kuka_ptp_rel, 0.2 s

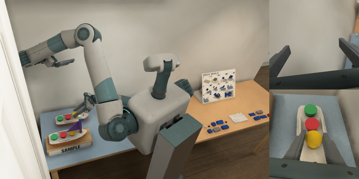R joints 35 7 -47 78 -137 55 -19, 689 117 87, 37 62 -69, 87 -50 1, 44. L joints 135 -13 136 99 101 110 -157, 668 161 640, 31 -91 -27, -90 -18 -41, 128. Torso joints 865. Camera -400 642 1317, 54 -56 -63, -65 -75 11

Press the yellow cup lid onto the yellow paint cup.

R: GRIP(32.9)
